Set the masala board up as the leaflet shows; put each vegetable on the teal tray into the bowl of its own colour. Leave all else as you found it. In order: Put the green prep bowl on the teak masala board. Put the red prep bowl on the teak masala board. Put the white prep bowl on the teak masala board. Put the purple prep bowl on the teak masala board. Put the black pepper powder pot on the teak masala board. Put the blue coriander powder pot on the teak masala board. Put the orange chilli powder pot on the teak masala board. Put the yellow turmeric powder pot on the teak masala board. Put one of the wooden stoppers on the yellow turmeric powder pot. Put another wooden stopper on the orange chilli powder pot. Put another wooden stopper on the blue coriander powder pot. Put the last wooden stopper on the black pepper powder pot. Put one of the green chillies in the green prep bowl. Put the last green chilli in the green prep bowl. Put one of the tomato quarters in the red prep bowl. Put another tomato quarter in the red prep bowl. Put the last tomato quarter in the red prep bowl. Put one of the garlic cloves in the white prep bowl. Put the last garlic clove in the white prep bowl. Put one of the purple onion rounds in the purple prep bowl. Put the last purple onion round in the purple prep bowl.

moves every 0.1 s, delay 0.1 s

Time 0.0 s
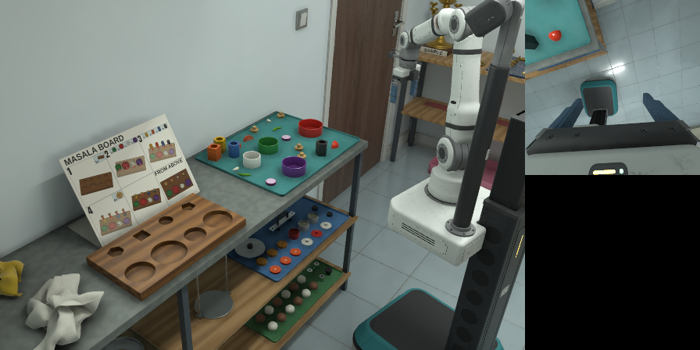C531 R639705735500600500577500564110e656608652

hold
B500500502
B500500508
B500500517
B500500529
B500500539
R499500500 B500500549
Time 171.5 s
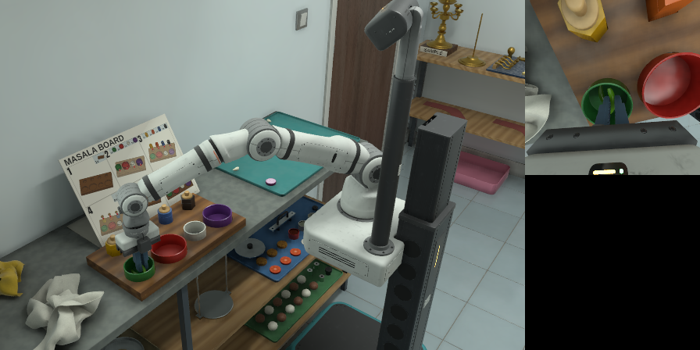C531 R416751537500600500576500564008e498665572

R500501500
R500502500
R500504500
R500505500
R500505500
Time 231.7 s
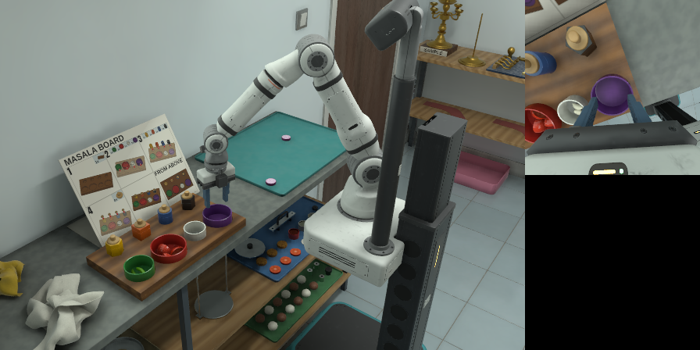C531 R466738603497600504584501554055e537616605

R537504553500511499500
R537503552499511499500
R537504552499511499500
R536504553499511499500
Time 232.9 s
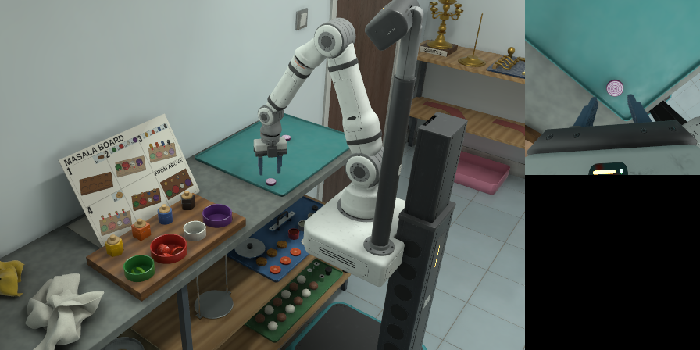C531 R509748662500600499598500518055e552613631

R500505501
R500502500
hold
hold
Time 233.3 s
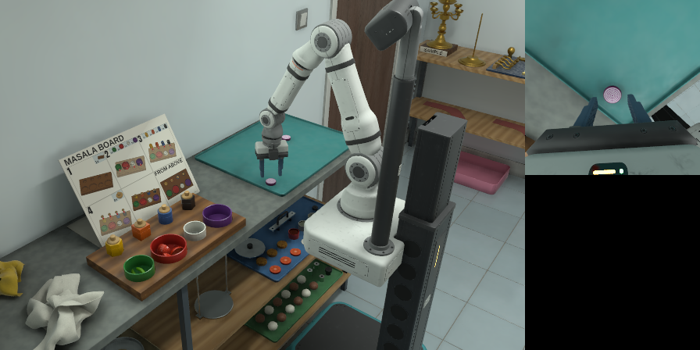C531 R509750664500600500598500517055e550614632

hold
R500506500500500499500
R500512500
R500515500
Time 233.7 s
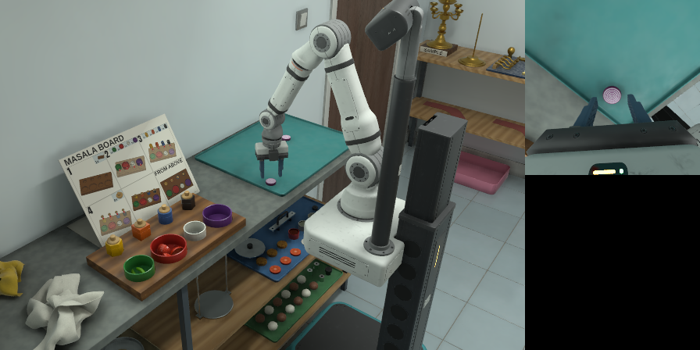C531 R510752664501600500598499518055e550614633

R500514500500500500497
R500512500
R500508500
R500504500500500500497
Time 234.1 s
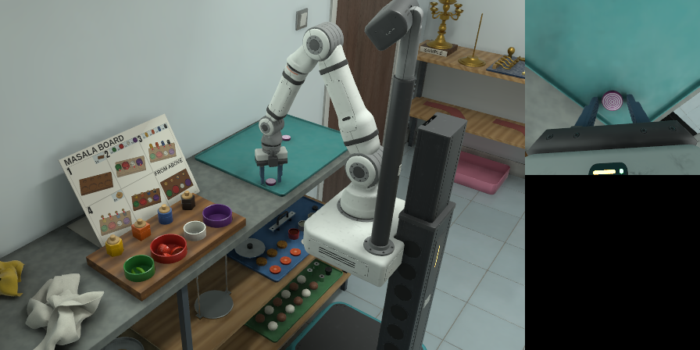C531 R509758664501600500598499518052e545617636

hold
R500500500500500500497
hold
R500499500500500500497
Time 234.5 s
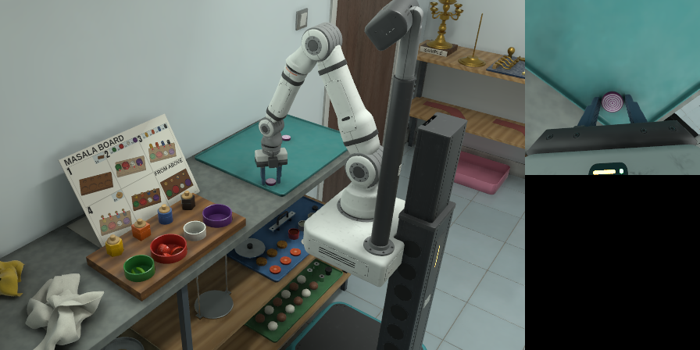C531 R509758664501600500598499518046e544618637

hold
R500500500500500500497
hold
R500500500500500500497
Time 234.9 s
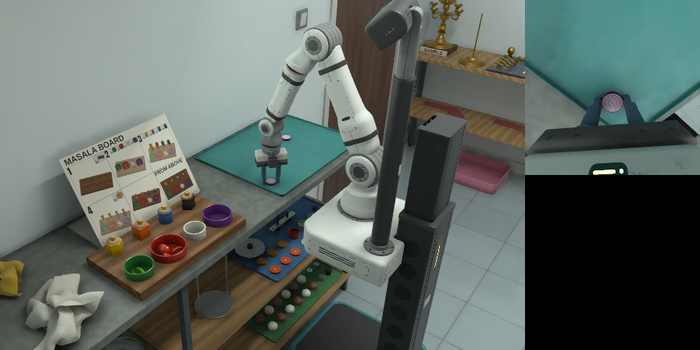C531 R509758664501600500598499518040e544618637

hold
hold
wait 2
R500495499
R500489498
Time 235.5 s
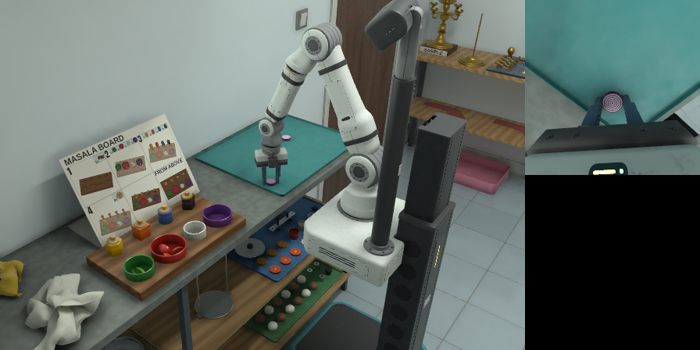C531 R509758664501600500598499518037e544618637

R496483493
R491481486
R481479472
R473480460
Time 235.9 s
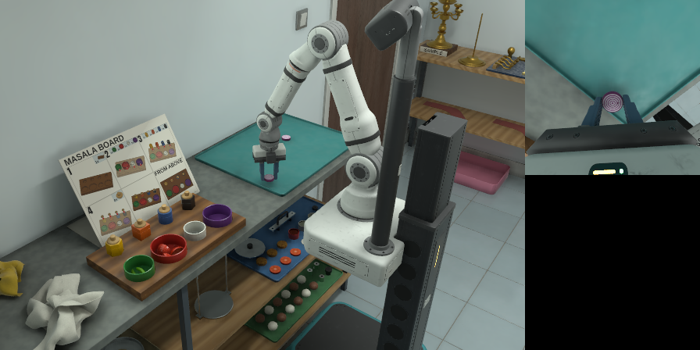C531 R507751659501600500598499517037e548615632

R467482451
R464485447
R463487446
R463489446
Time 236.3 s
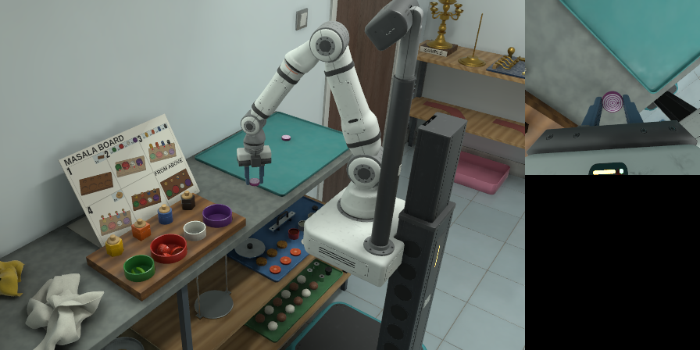C531 R493744639501600500598499518037e548612621

R463491445499500501500
R463493445
R463495445
R464499447
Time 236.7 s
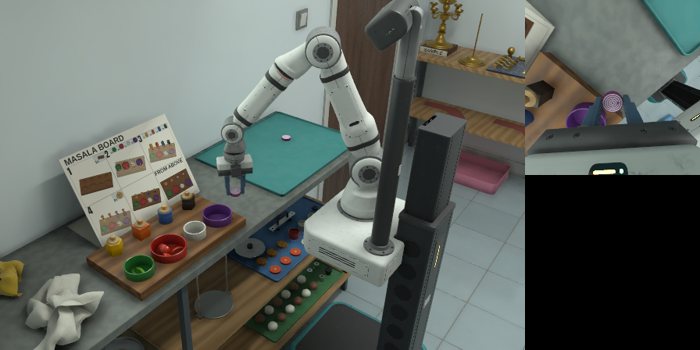C531 R477740616501600500598499518037e542614612

R470507455
R477515466
R487522482
R495526494
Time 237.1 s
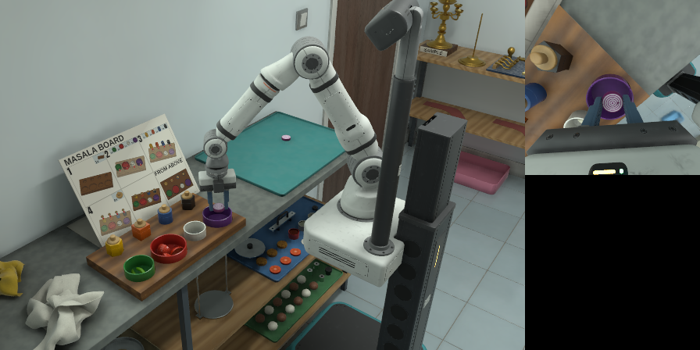C531 R465744599501600500598499518037e533619604

R499525500
R500521500
R500513500
hold
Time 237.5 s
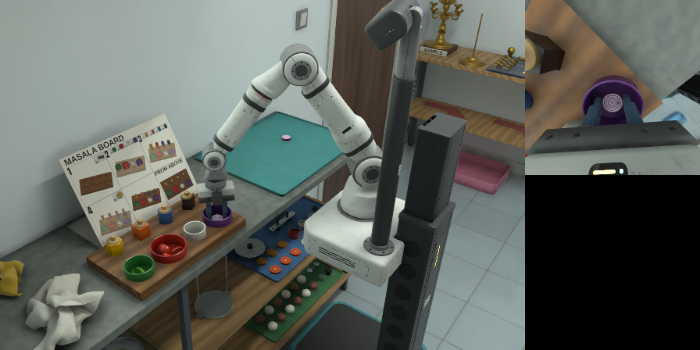C531 R465754598500600500598500517037e525623603

hold
hold
R500500500500500500507
hold
hold
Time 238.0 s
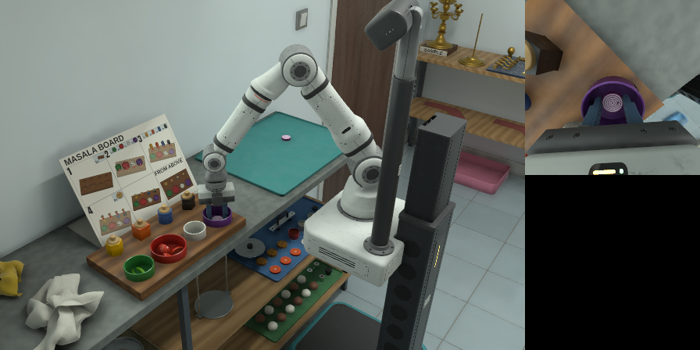C531 R465754598500600500598500517041e525624603

hold
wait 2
R501492500
R501484500
R500476500
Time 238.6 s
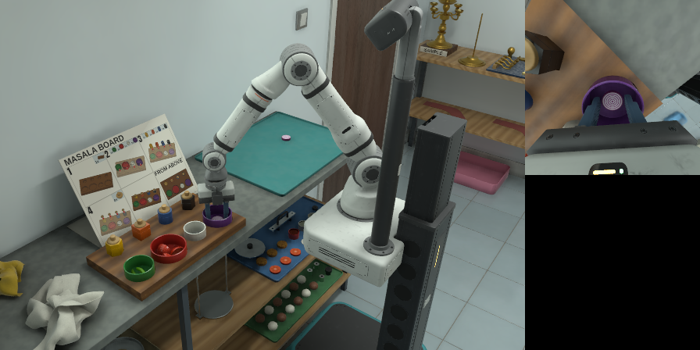C531 R465752598500600500598500517044e525623603

R501472502500500500510
R506473515
R513476531
R519484548
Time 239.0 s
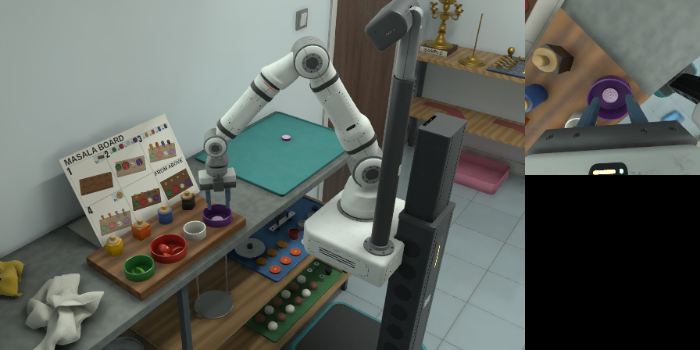C531 R467741602500600500598500518052e533619605

R524491560
R526497565
R527499566
R526501566
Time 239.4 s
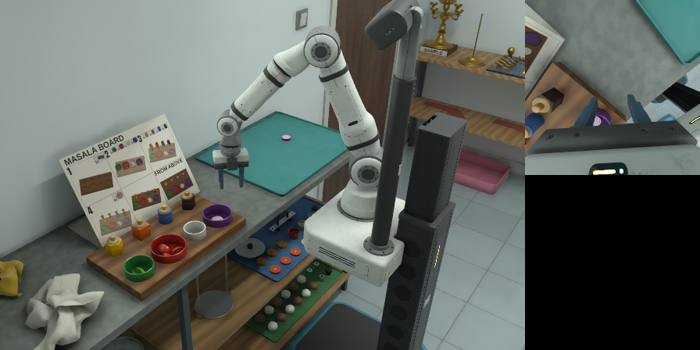C531 R477738627500600499598500517054e542614614

R526502566
R526503567
R527503567
R527503567
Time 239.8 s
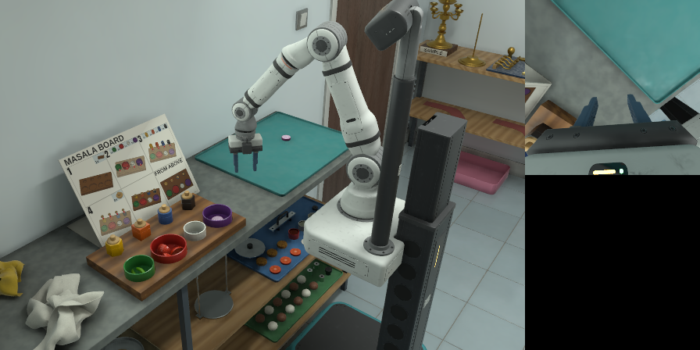C531 R488738655500600499598500517054e547614625

R526503566
R526503566
R526503567
R527503567
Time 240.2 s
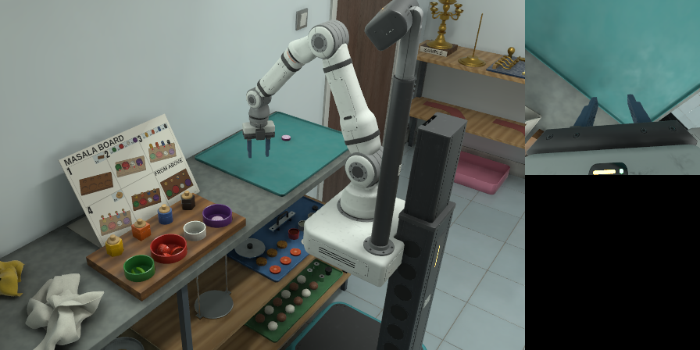C531 R499739683500600499598500517054e549616637

R527503567
R526503567
R526503567
R526504567
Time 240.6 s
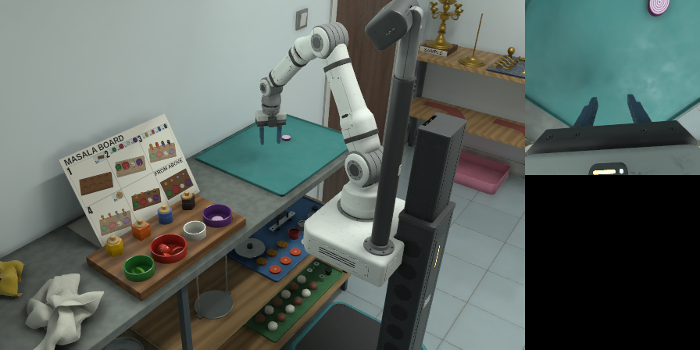C531 R511741711500600499598500517054e551621651

R527505567
R526508566
R525511563
R520516551
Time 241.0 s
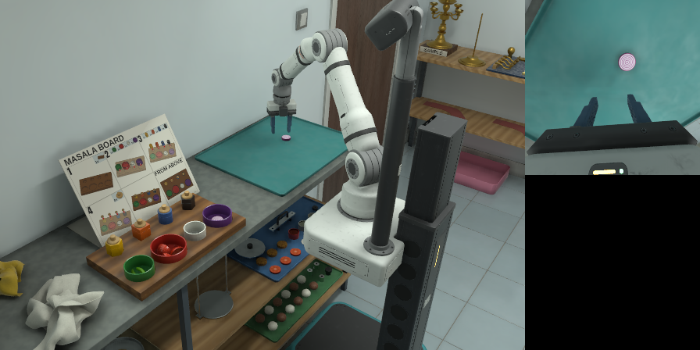C531 R522743739500600499598500517054e554630667

R514518537
R507516520
R503512508
R500507502
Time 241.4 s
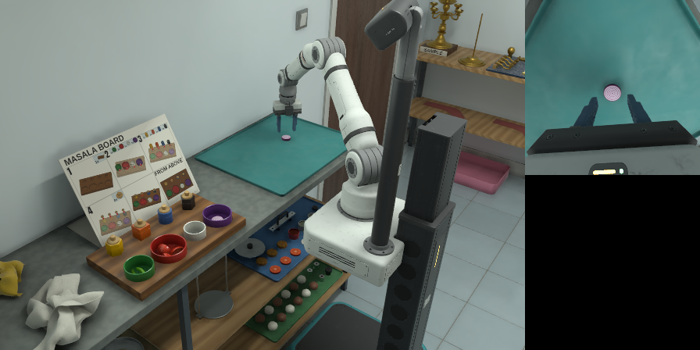C531 R527750752500600499598500517054e555640679

hold
hold
hold
hold
R500506499
